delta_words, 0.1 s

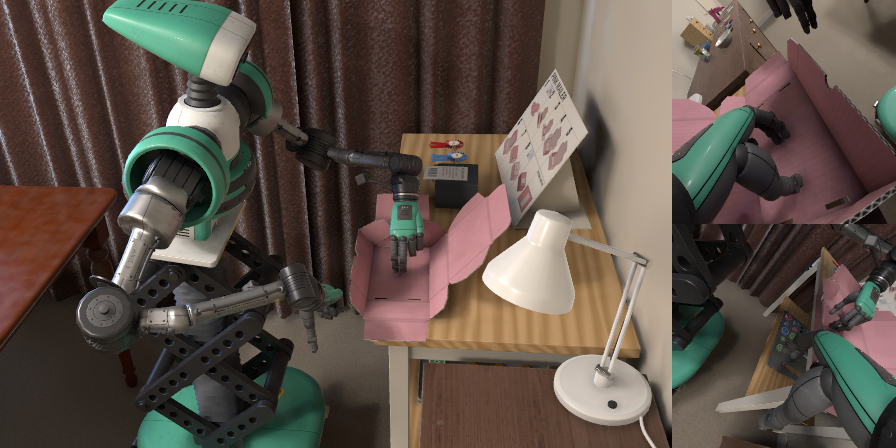R -85 973 1180, 9 100 2, 22 -4 97, 89, tips 15 -5 125, 23 98 126, 6 99 125, -10 41 66, -21 40 59. L 98 981 1431, 0 100 0, 8 0 100, 50, tips 15 -14 124, 24 -79 125, 6 -79 125, -10 -40 66, -21 -39 60. Base. Camera 1798, -3 52 85, 100 5 0

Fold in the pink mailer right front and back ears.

R right 10 away 13 tipaway 0 close 1t500500500i500500499m500500500r500500500l499500499 L down 13 away 1 tipaway 0 close 2t497497500i500500500m499498501r499500500l500500500
